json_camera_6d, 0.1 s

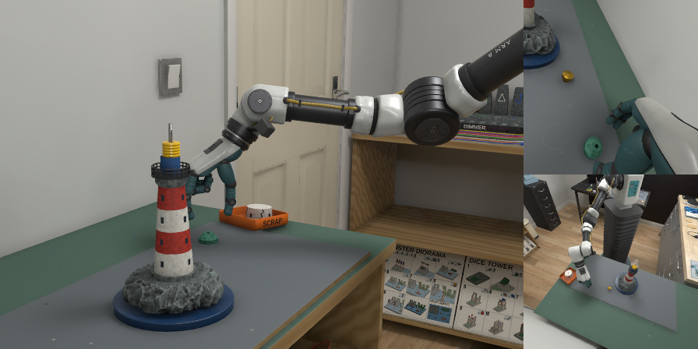R -101 68 1250, -1 97 23, -96 6 -28, 58, tips 15 10 125, 23 83 125, 7 84 125, -10 40 66, -21 39 59. Base. Camera 1268, 1 -97 -22
{"arm": {"position": [-0.101, 0.068, 1.250], "rotation": [0.283, 0.222, -0.933, -0.959, 0.058, -0.277], "gripper": 0.058, "thumb": [0.015, 0.010, 0.125], "index": [0.023, 0.083, 0.125], "middle": [0.007, 0.084, 0.125], "ring": [-0.010, 0.040, 0.066], "little": [-0.021, 0.039, 0.059]}, "base": [0.000, 0.000, 0.000]}

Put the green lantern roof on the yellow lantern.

{"arm": {"position": [-0.102, 0.072, 1.250], "rotation": [0.282, 0.221, -0.933, -0.959, 0.058, -0.276], "gripper": 0.057, "thumb": [0.015, 0.013, 0.125], "index": [0.023, 0.082, 0.126], "middle": [0.007, 0.082, 0.125], "ring": [-0.010, 0.040, 0.066], "little": [-0.021, 0.039, 0.059]}, "base": [0.000, 0.000, 0.000]}
